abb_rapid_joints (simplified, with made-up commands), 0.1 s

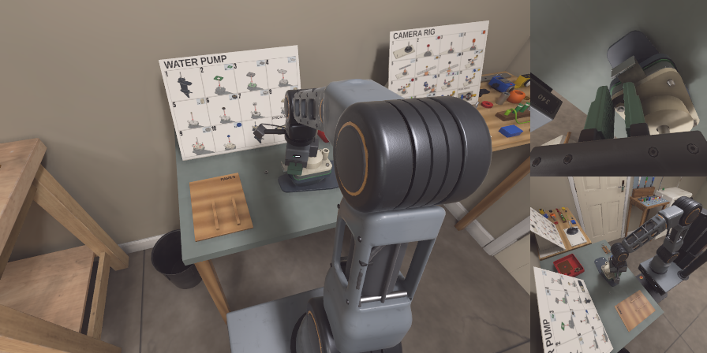R joints 7 10 112 0 58 106, 450 -46 96, 0 0 -100, 92 -40 0, 15. Torso joints 424. Base. Head -14 49. Camera 16 147 590, 64 -16 -75, -25 -97 0
MoveAbsJ [6.8,9.6,112.2,0.1,58.3,106.5], v10, fine, tool0;
g_MoveTo 15.1;
Set_torso [424.3];
Set_base [0.0,0.0,0.0];
Set_head [-14.3,48.6];

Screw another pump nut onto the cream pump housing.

MoveAbsJ [6.8,9.2,112.7,0.1,58.2,100.0], v20, fine, tool0;
g_MoveTo 24.1;
